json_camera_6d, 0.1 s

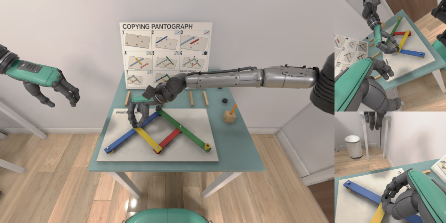R -116 39 501, -30 85 43, -79 -47 39, 14, tips 15 30 124, 24 58 125, 6 61 125, -10 40 62, -22 40 56. L -333 -28 427, 0 65 76, -99 12 -10, 50, tips 15 -14 124, 24 -80 125, 6 -80 126, -10 -40 66, -21 -39 59. Base. Head 0 40. Camera 473, 0 -64 -77
{"right": {"position": [-0.116, 0.039, 0.501], "rotation": [-0.537, 0.224, -0.813, -0.790, -0.472, 0.392], "gripper": 0.014, "thumb": [0.015, 0.030, 0.124], "index": [0.024, 0.058, 0.125], "middle": [0.006, 0.061, 0.125], "ring": [-0.010, 0.040, 0.062], "little": [-0.022, 0.040, 0.056]}, "left": {"position": [-0.333, -0.028, 0.427], "rotation": [0.158, 0.752, -0.640, -0.987, 0.120, -0.103], "gripper": 0.050, "thumb": [0.015, -0.014, 0.124], "index": [0.024, -0.080, 0.125], "middle": [0.006, -0.080, 0.126], "ring": [-0.010, -0.040, 0.066], "little": [-0.021, -0.039, 0.059]}, "base": [0.000, 0.000, 0.000], "head": [0.001, 0.705]}

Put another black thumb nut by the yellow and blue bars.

{"right": {"position": [-0.115, 0.042, 0.504], "rotation": [-0.643, 0.151, -0.751, -0.681, -0.563, 0.469], "gripper": 0.000, "thumb": [0.015, 0.034, 0.123], "index": [0.024, 0.058, 0.126], "middle": [0.006, 0.059, 0.125], "ring": [-0.010, 0.041, 0.062], "little": [-0.021, 0.040, 0.057]}, "left": {"position": [-0.333, -0.029, 0.428], "rotation": [0.158, 0.752, -0.640, -0.987, 0.120, -0.103], "gripper": 0.050, "thumb": [0.015, -0.014, 0.124], "index": [0.024, -0.080, 0.125], "middle": [0.006, -0.080, 0.126], "ring": [-0.010, -0.040, 0.066], "little": [-0.021, -0.039, 0.059]}, "base": [0.000, 0.000, 0.000], "head": [0.001, 0.705]}
